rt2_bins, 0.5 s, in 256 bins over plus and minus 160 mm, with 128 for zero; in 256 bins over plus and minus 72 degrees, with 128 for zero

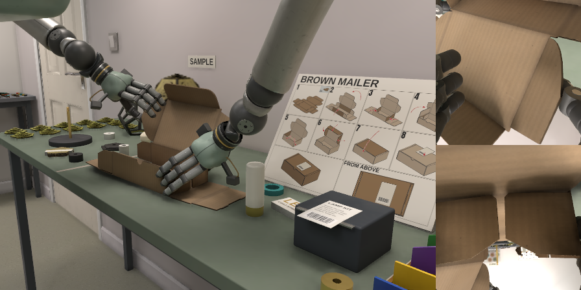R 359 -163 39, 4 74 -67, -100 7 1, 126, tips 0 -80 141, 23 76 146, 0 68 146, -23 67 145. L 430 23 159, 44 -60 -67, 38 80 -47, 87, tips 0 53 145, 23 -52 146, 0 -52 146, -23 -52 146. Base. Camera -326 -729 322, 80 56 -23, 57 -82 0

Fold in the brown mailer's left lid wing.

0 128 128 128 128 128 128 22 128 128 128 128 128 128 128 128 128 128 128 128 120 109 134 146 126 140 84 128 127 128 128 128 128 128 128 128 128 128 128 128 128 128
